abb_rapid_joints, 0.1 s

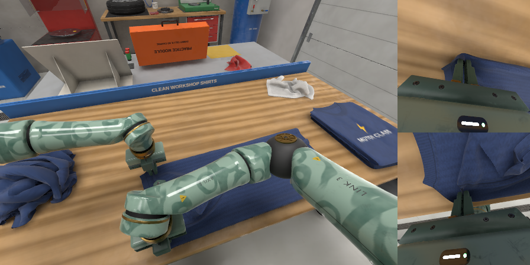R joints 78 -6 -101 109 -146 108 64, 253 87 836, -2 -1 -100, 30 -95 0, 3. L joints 86 39 -99 106 -132 92 60, 456 163 836, 2 0 -100, 30 -95 0, 6. Torso joints 297. Base. Head 0 46. Camera 162 0 1334, 70 0 -72, 0 -100 0
T_ROB_R: MoveAbsJ [77.7,-5.8,-100.5,108.6,-146.3,108.3,64.0], vmax, fine, tool0;
T_ROB_R: g_MoveTo 2.5;
T_ROB_L: MoveAbsJ [86.5,38.7,-98.6,106.1,-132.4,91.8,60.1], vmax, fine, tool0;
T_ROB_L: g_MoveTo 5.7;
Set_torso [296.8];
Set_base [0.0,0.0,0.0];
Set_head [0.0,45.8];

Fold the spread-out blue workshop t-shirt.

T_ROB_R: MoveAbsJ [77.5,-5.6,-100.7,108.4,-146.4,108.1,63.9], vmax, fine, tool0;
T_ROB_R: g_MoveTo 0.0;
T_ROB_L: MoveAbsJ [86.3,38.5,-98.7,105.8,-132.4,91.7,60.0], vmax, fine, tool0;
T_ROB_L: g_MoveTo 7.1;
Set_base [0.1,0.0,0.0];
